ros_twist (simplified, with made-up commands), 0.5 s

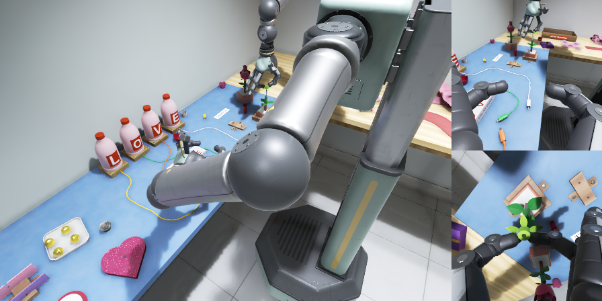R 387 -182 943, -2 -2 -100, 68 73 -3, 14, tips 0 -19 130, 23 84 143, 0 12 131, -23 78 145. L 350 319 993, 13 -98 -14, -99 -14 0, 46, tips 0 33 129, 23 -96 135, 0 -31 131, -23 -103 129. Base. Camera -28 801 1492, 42 -63 -65, -85 -52 -4

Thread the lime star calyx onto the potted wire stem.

right_twist: {linear: {x: 0.000, y: 0.001, z: -0.021}, angular: {x: 0.00, y: 0.00, z: 0.00}}
right_gripper: {position: 0.000}
right_thumb: {thumb_x: 0.000, thumb_y: 0.000, thumb_z: 0.000}
right_index: {index_x: 0.000, index_y: 0.000, index_z: 0.000}
right_middle: {middle_x: 0.000, middle_y: 0.000, middle_z: 0.000}
right_ring: {ring_x: 0.000, ring_y: 0.000, ring_z: 0.000}
left_twist: {linear: {x: 0.000, y: 0.000, z: 0.000}, angular: {x: 0.00, y: 0.00, z: 0.00}}
left_gripper: {position: 0.047}
left_thumb: {thumb_x: 0.000, thumb_y: 0.000, thumb_z: 0.000}
left_index: {index_x: 0.000, index_y: 0.000, index_z: 0.000}
left_middle: {middle_x: 0.000, middle_y: 0.000, middle_z: 0.000}
left_ring: {ring_x: 0.000, ring_y: 0.000, ring_z: 0.000}
cmd_vel: {linear: {x: 0.000, y: 0.000}, angular: {z: 0.000}}
